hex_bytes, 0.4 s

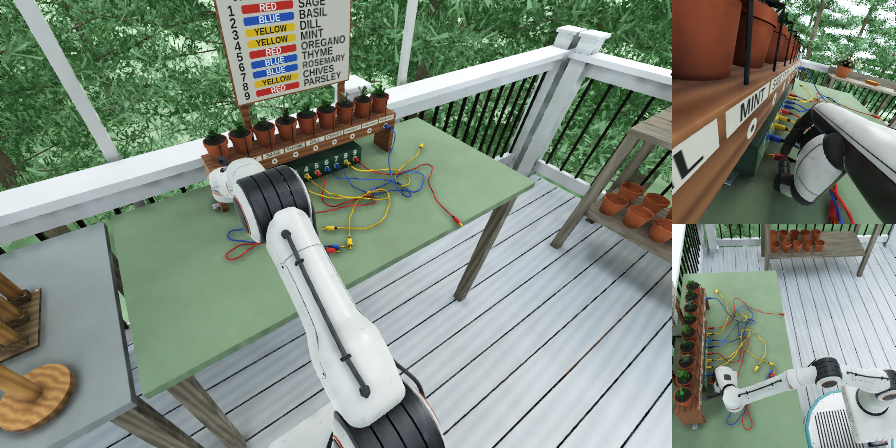R -194 699 873, -4 89 45, 85 -21 48, 0, tips 22 51 155, 27 78 157, 9 64 89, -15 62 79, -31 60 71. Base. Head -33 44. Camera 721, 0 69 72, 100 0 0

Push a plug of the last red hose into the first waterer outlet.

87C7EE823800800800FFF8037F580B7FE80C80C8008007F2800800800800800800800800800800800
